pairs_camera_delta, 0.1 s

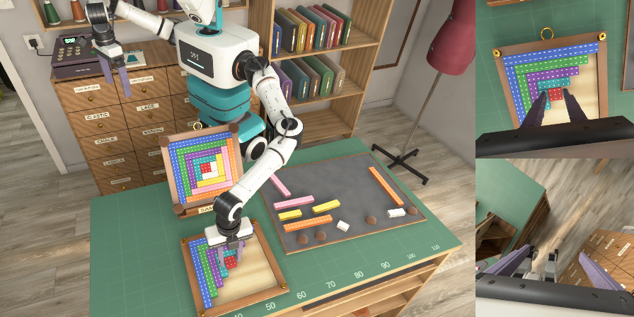R -443 -268 1175, 0 74 67, -69 -48 53, 128. L -25 315 991, 0 74 67, 95 -22 24, 43. Base. Camera 939, 0 -74 -68

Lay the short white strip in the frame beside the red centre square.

L: position x=+1 y=-4 z=-3 rotation rx=+0.0 ry=+0.0 rz=+0.1 | base forward=+0 left=+0 turn_left=+0.0
